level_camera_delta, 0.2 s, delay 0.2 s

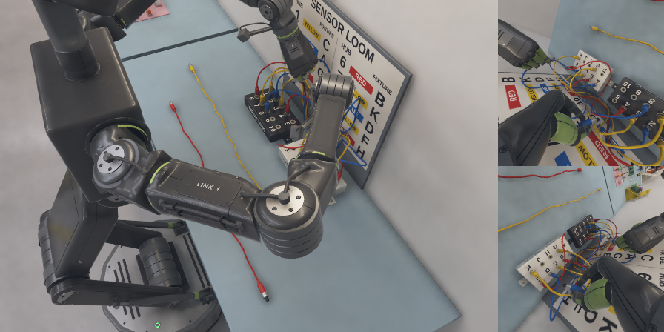R 211 683 621, 54 84 -2, -43 30 85, 2, tips 20 34 124, 16 58 126, 6 44 63, -10 43 57, -22 42 52. L 145 681 844, 30 83 47, -34 -36 87, 2, tips 19 -34 124, 16 -58 125, 7 -45 63, -10 -43 56, -22 -42 51. Base. Camera 896, 0 79 61, 100 0 0

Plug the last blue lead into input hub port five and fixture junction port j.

R475569499534503502498t499508498i501492498m500500500r500500499l500500500 L502569492477497475498t500487496i502514495m500500501r500500500l500500500 B500500500
